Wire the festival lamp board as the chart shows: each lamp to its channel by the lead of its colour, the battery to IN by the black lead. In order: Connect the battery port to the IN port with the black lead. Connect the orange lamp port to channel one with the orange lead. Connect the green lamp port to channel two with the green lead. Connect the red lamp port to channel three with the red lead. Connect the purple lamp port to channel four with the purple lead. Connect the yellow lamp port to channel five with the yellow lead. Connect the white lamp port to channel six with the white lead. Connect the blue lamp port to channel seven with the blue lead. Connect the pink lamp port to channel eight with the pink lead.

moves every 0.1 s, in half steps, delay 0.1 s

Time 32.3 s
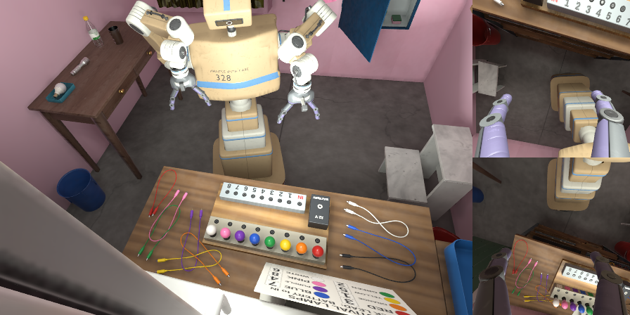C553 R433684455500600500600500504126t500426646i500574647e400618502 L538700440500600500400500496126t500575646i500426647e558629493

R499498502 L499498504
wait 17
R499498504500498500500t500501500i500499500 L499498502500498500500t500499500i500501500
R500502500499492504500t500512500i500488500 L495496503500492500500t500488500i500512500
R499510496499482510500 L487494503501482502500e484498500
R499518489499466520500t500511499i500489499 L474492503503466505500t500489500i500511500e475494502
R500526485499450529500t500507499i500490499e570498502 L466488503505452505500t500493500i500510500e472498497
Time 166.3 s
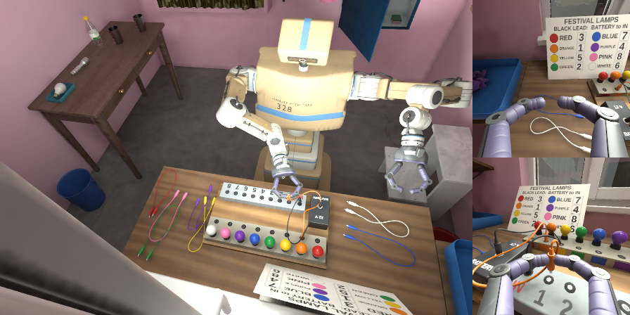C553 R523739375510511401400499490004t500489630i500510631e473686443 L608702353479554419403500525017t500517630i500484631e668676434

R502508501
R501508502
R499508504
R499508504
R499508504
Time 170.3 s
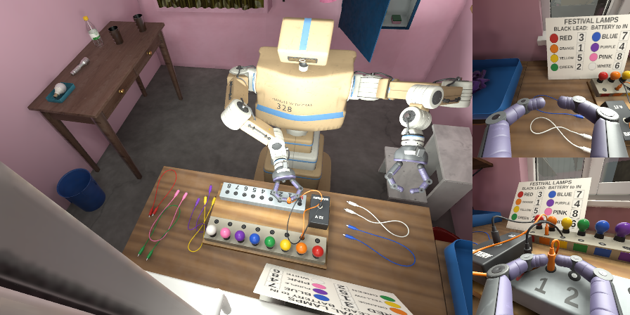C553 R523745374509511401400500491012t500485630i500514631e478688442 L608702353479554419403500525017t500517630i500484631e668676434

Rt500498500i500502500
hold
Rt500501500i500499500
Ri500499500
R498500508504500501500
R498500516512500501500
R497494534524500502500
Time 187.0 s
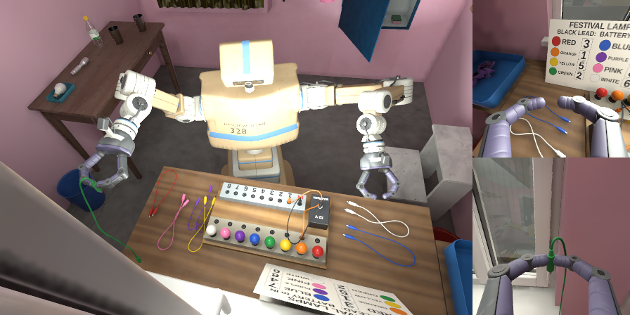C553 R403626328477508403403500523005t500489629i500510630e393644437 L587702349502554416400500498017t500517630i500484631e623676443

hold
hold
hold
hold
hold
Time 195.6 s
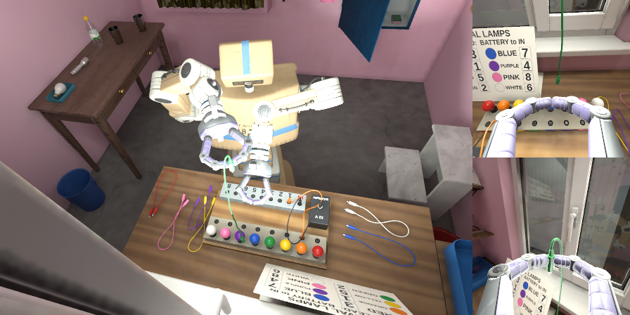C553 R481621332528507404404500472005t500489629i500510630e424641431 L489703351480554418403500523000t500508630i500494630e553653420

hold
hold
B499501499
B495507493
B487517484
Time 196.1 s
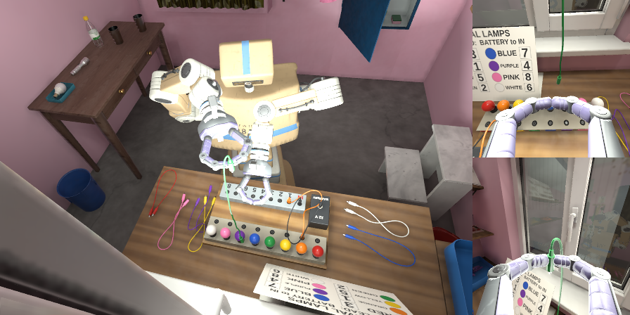C553 R481621332527507404404500473005t500489629i500510630e425641432 L489703352480555419403500524000t500508630i500494630e553653421

B479528474
B473538465
B468546458
B464551454
B464552453
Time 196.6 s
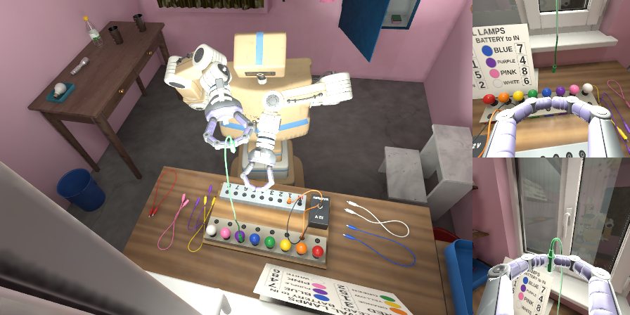C553 R483620350515506401401500484005t500489629i500510630e439641454 L493703367470554422407500536000t500508630i500494630e565652428

B464551454
R502498501 B467546459
B472540465
B479530473
B486519483
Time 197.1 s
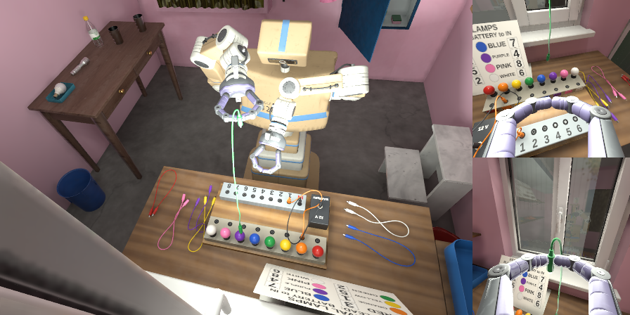C553 R487620367502506400400500498005t500489629i500510630e458641476 L500703383459554426412500548000t500508630i500494630e579653433

L496498501
hold
hold
R501496504500500500500
hold
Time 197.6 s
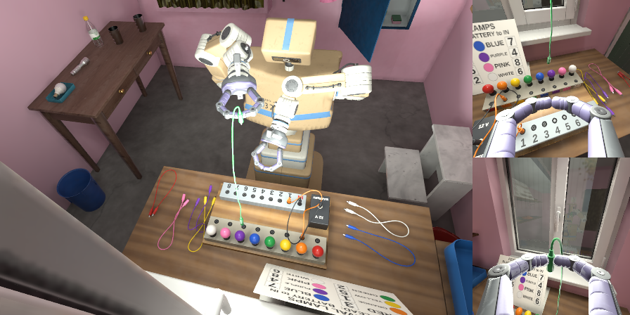C553 R487621368501507400400500499005t500489629i500510630e460641479 L500703384459555427413500549000t500508630i500494630e580653433

hold
hold
hold
hold
hold
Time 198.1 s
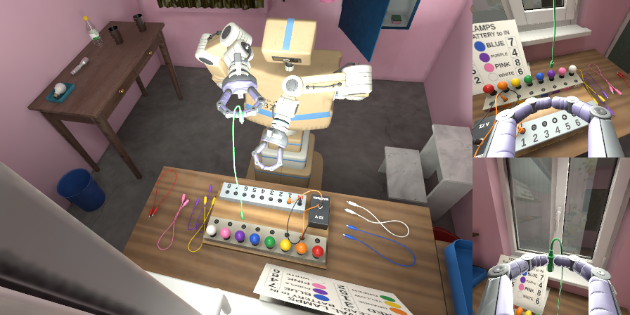C553 R487621368501507400400500499005t500489629i500510630e460641479 L500703385459554427413500549000t500508630i500494630e580653434

hold
hold
hold
hold
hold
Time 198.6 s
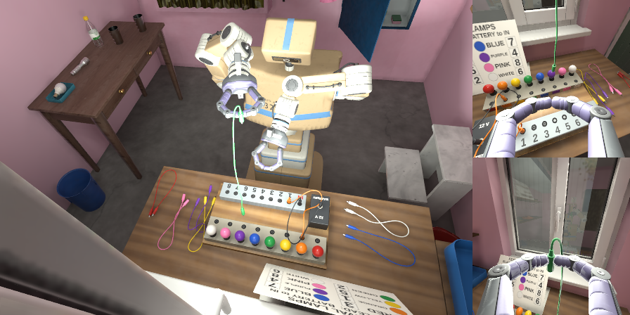C553 R487621368501507400400500499005t500489629i500510630e460641479 L500703385459554427413500549000t500508630i500494630e580653434

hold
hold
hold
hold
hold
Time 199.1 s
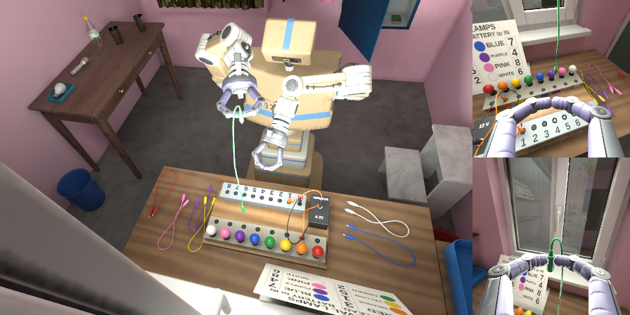C553 R487621368501507400400500499005t500489629i500510630e460641479 L500703385459554427413500549000t500508630i500494630e580653434

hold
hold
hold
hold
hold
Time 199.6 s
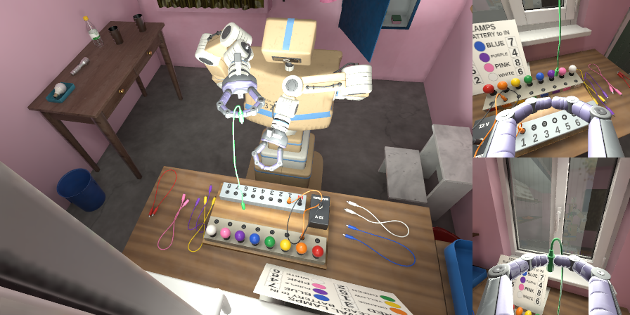C553 R487621368501507400400500499005t500489629i500510630e460641479 L500703385459554427413500549000t500508630i500494630e580653434

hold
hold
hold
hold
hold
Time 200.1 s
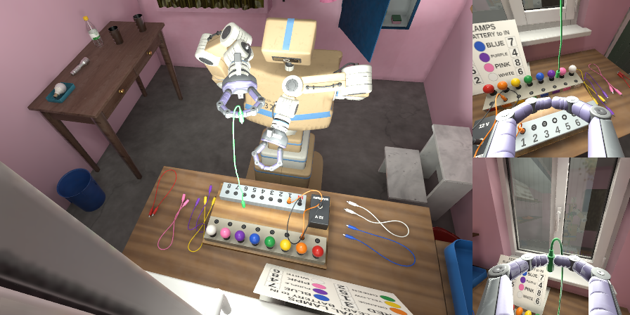C553 R487621368501507400400500499005t500489629i500510630e460641479 L500703385459554427413500549000t500508630i500494630e580653434

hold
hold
Li500503499
hold
Lt500498499
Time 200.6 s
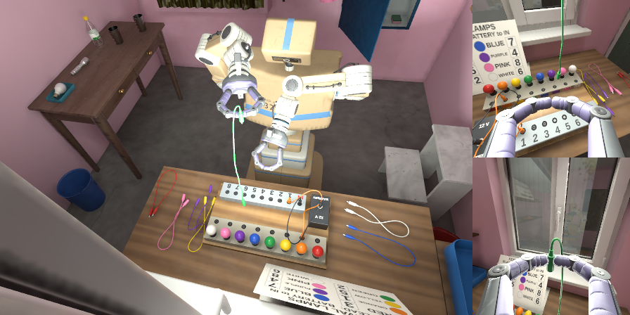C553 R487621368501507400400500499005t500489629i500510630e460641479 L500703385459554427413500549000t500508630i500495630e580653434

hold
hold
hold
hold
Li500502498
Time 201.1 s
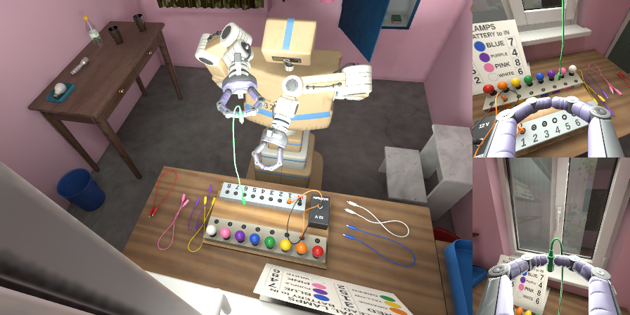C553 R487621368501507400400500499005t500489629i500510630e460641479 L500703385459554427413500549000t500508630i500495630e580653434

hold
hold
Li500502499
Lt500499499
hold
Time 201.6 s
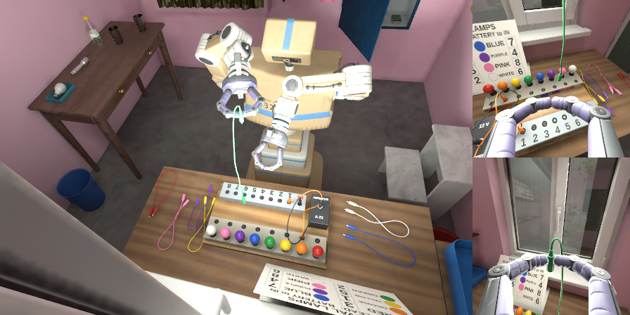C553 R487621368501507400400500499005t500489629i500510630e460641479 L500703385459554427413500549000t500508629i500494630e580653434

hold
hold
hold
hold
hold
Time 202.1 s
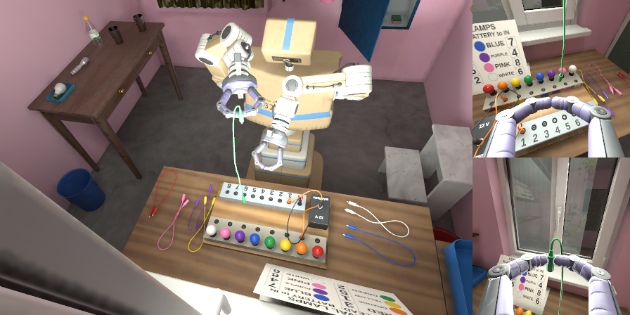C553 R487621368501507400400500499005t500489629i500510630e460641479 L500703385459554427413500549000t500508629i500494630e580653434

hold
hold
L492504492500506500500i500502499
L481516478500514500500t500503500i500497500
L464532457500526500500t500511502i500488500
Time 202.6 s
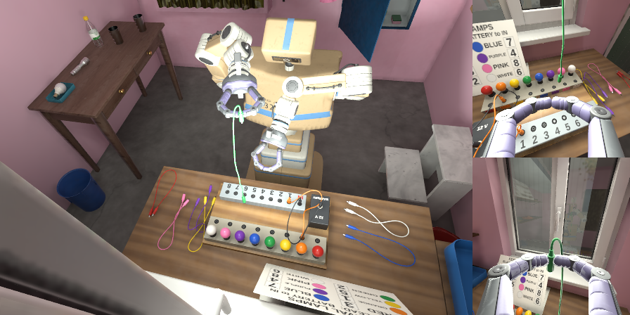C553 R487621368501507400400500499005t500489629i500510630e460641479 L498704384457555428414500552000t500508629i500494630e580653433

Rt500508496i500486491 L449546443500538500500t500515502i500483501
L442550437500540500500
L446548440498534501500t500506500
L453540452498524501500t500501499i500497500
L464530465498514501500
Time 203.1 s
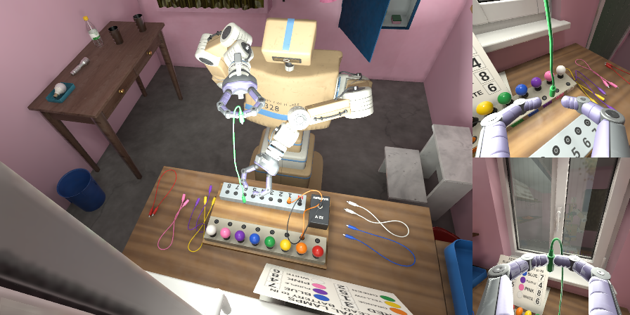C553 R487621368500507400400500500005t500488630i500510630e460641479 L484717368439555444433501574029t500523631i500478631e580669421

L477516479
L486510490
L494502498499502502500
hold
hold
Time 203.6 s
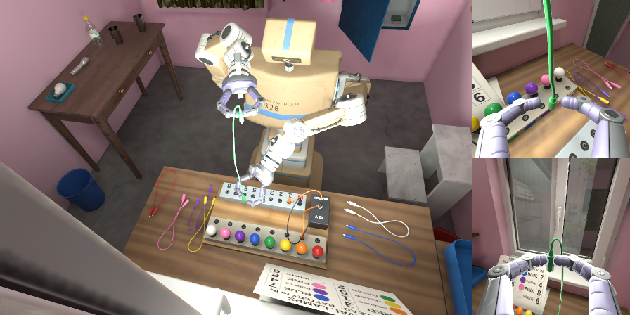C553 R487621368501507400400500499005t500488630i500510630e460641479 L480720365436555446435501576028t500523630i500478631e577672421

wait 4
L504498501
hold
hold
hold
L499502504t500494500i500505500
L497506505500498500500
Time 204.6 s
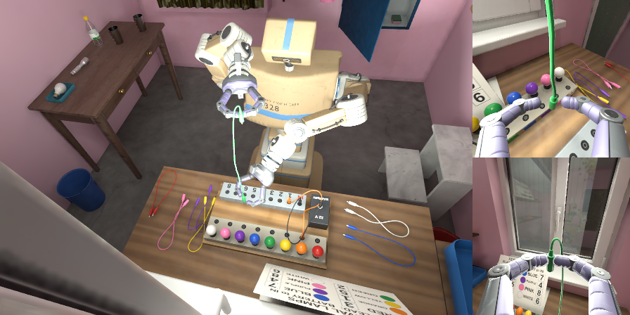C553 R487621368501507400400500499005t500488630i500510630e460641479 L480720365436555446435501576028t500523630i500478631e577672420

Li500505500
Lt500497500i500505500
Li500505500
Lt500498500i500505500
Lt500497500i500505500
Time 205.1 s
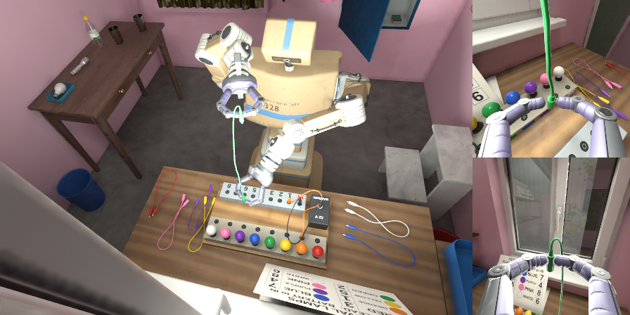C553 R487621368501507400400500499005t500488630i500510630e460641479 L479721365437555445435501576014t500516630i500485631e576673421

Lt500496500i500505500
Lt500496500i500506500
Lt500495496i500511493
Lt500488490i500521484
Lt500483486i500527476
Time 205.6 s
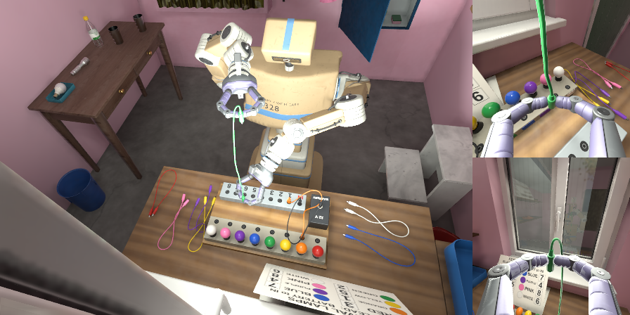C553 R487621368501507400400500499005t500488630i500510630e460641479 L479721365437555445435501576007t500513630i500490631e576673421

Li500525479
Lt500483489i500527480
Lt500484490
hold
R501500502 L502496501499500502500
R501512496504498501500 L510494494497494503500
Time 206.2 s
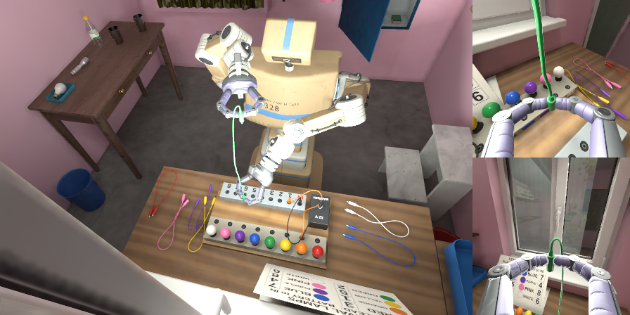C553 R487621368501507400400500499005t500488630i500510630e460641479 L479721365437555445435501576005t500512628i500490630e576673421

R499528487510496501500 L523492485497488505500
R497556472520494501500 L542492468494476507500
R496582460530492504500 L559498451494466509500
R498596454534490505500 L569514442497462505500
R495590455532490502500 L574532439499462502500
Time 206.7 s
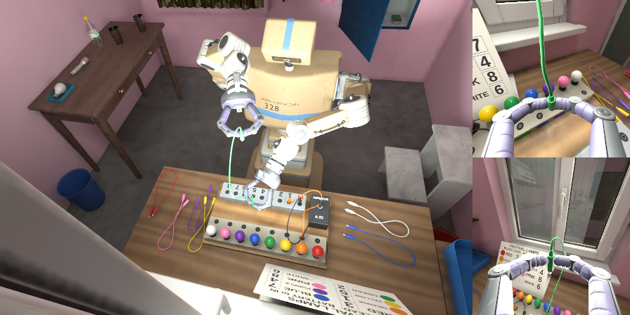C553 R486637360506526404400499494005t500488630i500510630e462645472 L490721355448549430420499560005t500512628i500490630e580674419

R498568468524492502500 L569548444502470499500
R498542483516494502500 L557556455503478497500
R499518496 L538554473503486497500
L520544487
R500500506 L507530496
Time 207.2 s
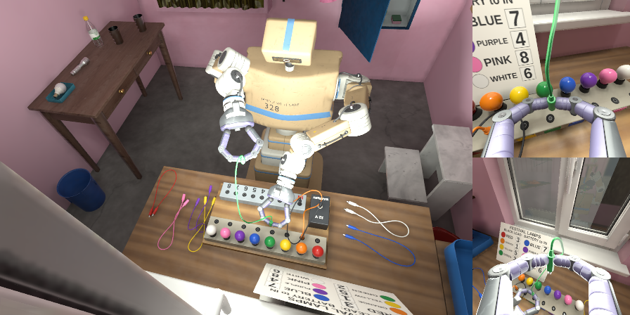C553 R486648355510538408401499489005t500488630i500510630e469650466 L503735345461551423411499545005t500512628i500490630e580681416

L504518499500498500500
L501506502
hold
hold
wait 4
R500500506
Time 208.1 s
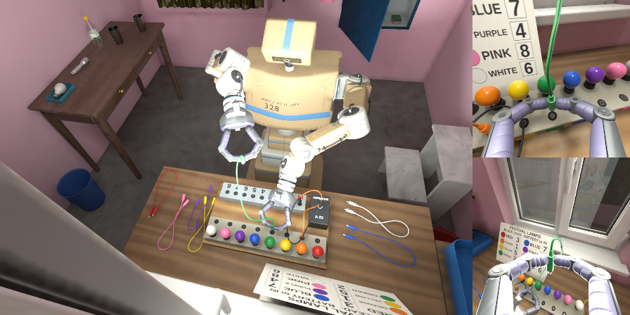C553 R486648355510538408401499489005t500488630i500510630e468650466 L503737344462551423410499544005t500512628i500490630e580682416

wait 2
Lt500484490i500527478
hold
L501498502
L501502502
L501506502
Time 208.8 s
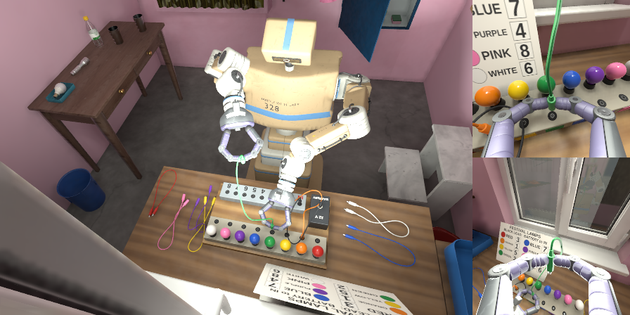C553 R486648355510538408401499489005t500488630i500510630e468649467 L503737344462551423410499544005t500512628i500490630e580682415

L501508502
L501506504
L501506504
L501508502
L501508502
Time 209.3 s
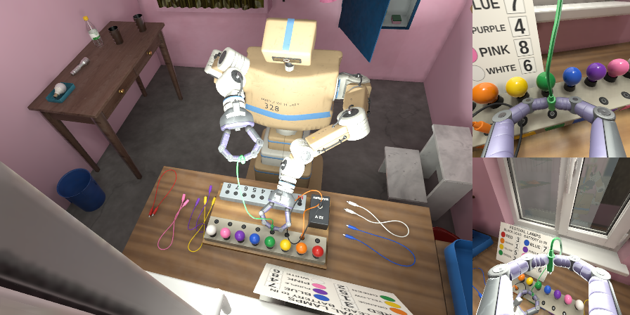C553 R486648355510538408401499489005t500488630i500510630e468649467 L503740344462551423410499544005t500512628i500490630e580684415

L501506504
L501506504
L503508503
L501508502
L501508502
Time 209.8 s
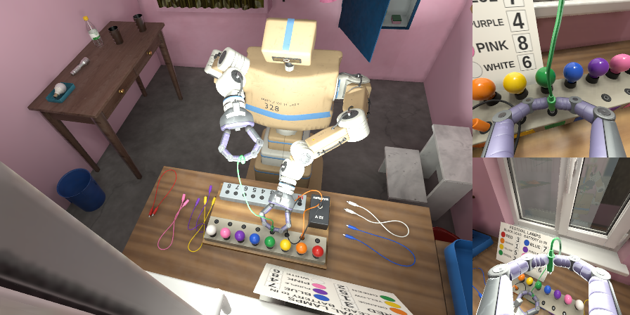C553 R486648355510538408401499489005t500488630i500510630e468649467 L504743344462551423410499544005t500512628i500490630e580685415

L501508502
L501508502
L501508502
L501508502
L501510504
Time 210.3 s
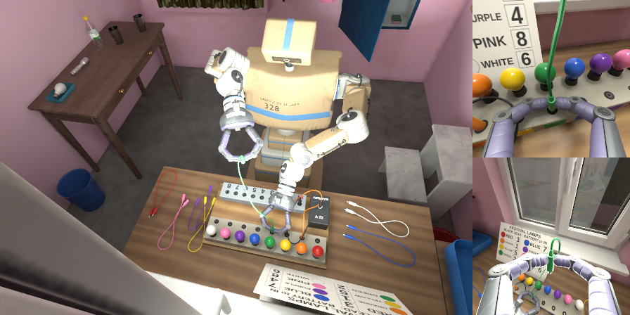C553 R486648355510538408401499489005t500488630i500510630e468649467 L503745344462551423410499544005t500512628i500490630e580687414

L501514504
L501516504
L501518504
L503520505
L503524505
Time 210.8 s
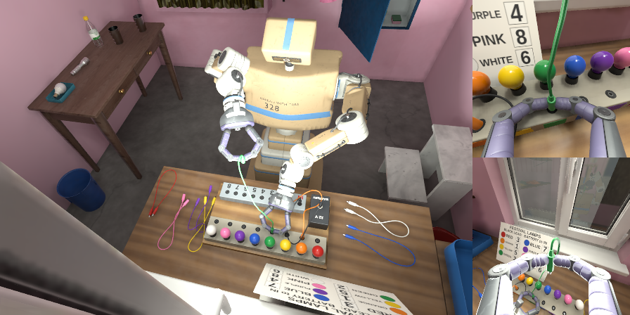C553 R486648355510538408401499489005t500488630i500510630e468650466 L503747344462551423410499544005t500512628i500490630e579688414

L501522504
L501496502500500500500t500483489i500527480
L503496505
hold
L503498505500500500500
